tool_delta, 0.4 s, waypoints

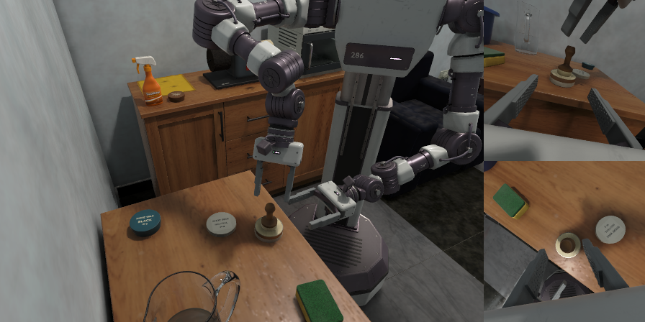R 67 519 570, -13 90 -42, -95 0 30, 64. L 155 610 606, -91 1 -42, -42 0 91, 94. Camera 642, -1 58 81, 100 1 0

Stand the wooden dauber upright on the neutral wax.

R489501442500499500506 L508501469500501500500
